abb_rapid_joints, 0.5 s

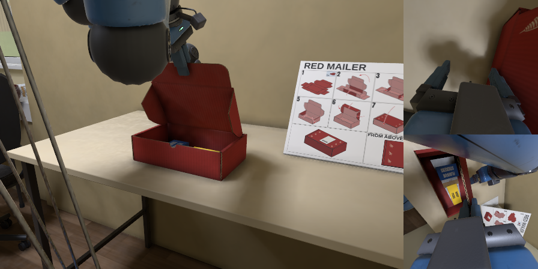R joints -35 5 116 -14 -96 -64, 482 3 258, 48 4 -88, 87 7 48, 7. L joints -14 37 36 19 -60 -78, 643 16 76, 16 -33 -93, -98 -13 -13, 94. Torso joints 794. Base. Camera -130 -459 325, 79 53 -30, 56 -83 0
T_ROB_R: MoveAbsJ [-35.5,5.4,115.8,-14.4,-95.7,-63.9], vmax, fine, tool0;
T_ROB_R: g_MoveTo 7.3;
T_ROB_L: MoveAbsJ [-13.5,36.9,36.4,18.8,-60.4,-77.9], vmax, fine, tool0;
T_ROB_L: g_MoveTo 93.6;
Set_torso [794.2];
Set_base [0.0,0.0,0.0];

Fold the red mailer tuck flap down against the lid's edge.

T_ROB_R: MoveAbsJ [-36.2,4.1,116.5,-15.7,-93.4,-63.2], vmax, fine, tool0;
T_ROB_R: g_MoveTo 4.2;
T_ROB_L: MoveAbsJ [-13.6,36.8,36.6,18.8,-60.3,-77.9], vmax, fine, tool0;
T_ROB_L: g_MoveTo 93.9;
Set_base [0.1,0.0,0.0];
